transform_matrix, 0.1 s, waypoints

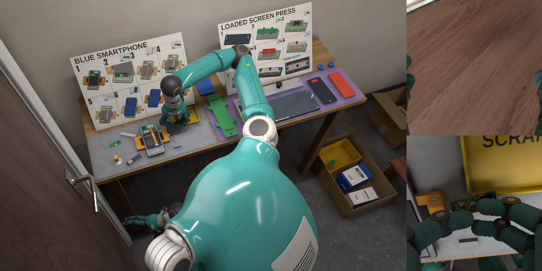R 423 -159 842, 0 0 -100, -59 -81 0, 0, tips 0 -9 129, 12 11 131, -12 4 130. L 313 204 593, 47 52 -71, -80 -8 -59, 126, tips 0 75 145, 12 -74 147, -12 -74 147. Base. Camera -115 340 1903, 34 -42 -84, -77 -63 1
right matrix: 0.809 -0.588 -0.001 0.423 -0.588 -0.809 -0.004 -0.159 0.002 0.004 -1.000 0.842; gripper: 0.000; thumb: 0.000 -0.009 0.129; index: 0.012 0.011 0.131; middle: -0.012 0.004 0.130
left matrix: 0.364 -0.803 0.471 0.313 -0.848 -0.076 0.524 0.204 -0.385 -0.591 -0.709 0.593; gripper: 0.126; thumb: 0.000 0.075 0.145; index: 0.012 -0.074 0.147; middle: -0.012 -0.074 0.147
base: 0.000 0.000 0.000

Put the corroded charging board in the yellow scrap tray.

right matrix: 0.836 -0.549 -0.006 0.429 -0.549 -0.836 -0.014 -0.214 0.002 0.015 -1.000 0.841; gripper: 0.001; thumb: 0.000 -0.007 0.128; index: 0.012 0.009 0.130
left matrix: 0.363 -0.803 0.473 0.313 -0.846 -0.071 0.528 0.204 -0.390 -0.592 -0.705 0.593
